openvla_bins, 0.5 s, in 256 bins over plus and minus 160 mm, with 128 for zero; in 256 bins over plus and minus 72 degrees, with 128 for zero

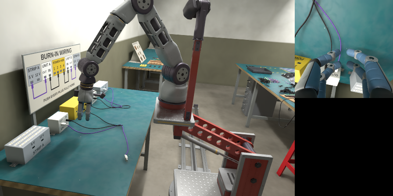R -311 91 1054, -18 92 35, 14 38 -91, 14, tips 19 -15 146, 18 15 146, -18 14 146, -18 -15 146. Base. Camera 570, 6 -94 -34

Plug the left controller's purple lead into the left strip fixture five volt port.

190 138 106 136 61 94 40 128 128 128 128 128 128 128 128 128 128 128 128 128 128 128
